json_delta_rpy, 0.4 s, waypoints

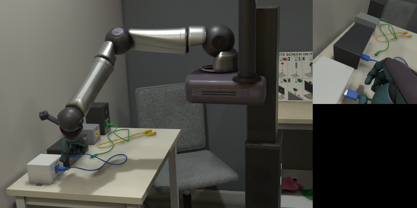R 561 261 75, 37 4 -93, 10 -99 0, 11, tips 17 28 106, 18 64 107, 6 44 74, -10 40 66, -21 39 60. Base. Camera -227 1430 615, 34 -91 -25, -94 -33 -5

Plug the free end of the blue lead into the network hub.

{"arm": {"position": {"x": -1.0, "y": -0.3, "z": -18.9}, "grip": 0.12, "thumb": {"thumb_x": 0.0, "thumb_y": -0.5, "thumb_z": 0.0}, "index": {"index_x": -0.6, "index_y": 1.4, "index_z": 0.6}, "middle": {"middle_x": -0.2, "middle_y": 0.1, "middle_z": 0.3}, "ring": {"ring_x": -0.4, "ring_y": -0.3, "ring_z": -0.2}, "little": {"little_x": 0.3, "little_y": -0.1, "little_z": 0.2}}, "base": {"forward": 0.2, "left": 0.0, "turn_left": 0.0}}
